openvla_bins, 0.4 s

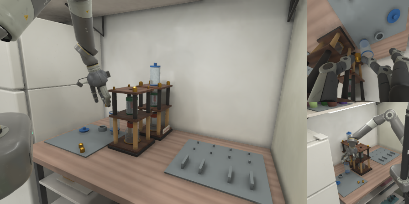R -249 0 905, 21 88 43, -54 -26 80, 15, tips 0 -20 175, 30 97 175, 0 18 177, -30 97 175. Base. Camera 417, 2 -98 -21

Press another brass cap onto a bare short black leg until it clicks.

137 54 113 128 129 127 1 128 128 128 128 128 128 128 128 128 128 127 129 128 128 128
